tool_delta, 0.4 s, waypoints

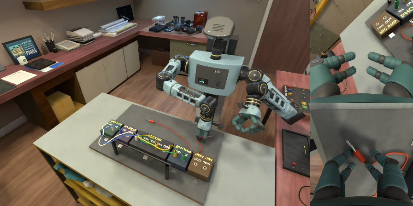R 237 740 648, 0 100 0, -48 0 -88, 44, tips 19 -31 136, 19 29 136, -19 19 135, -19 -25 136. L 374 593 523, -37 64 -67, -47 49 73, 22, tips 19 19 109, 19 -19 109, -19 -19 109, -19 19 109. Base. Camera 777, -3 61 79, 100 4 0

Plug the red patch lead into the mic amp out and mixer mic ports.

R500500503500500500568t500465495i500537495m500556492r500459495 L500500501500500500499t500500500i500500500m500500500r500500500 B500500500
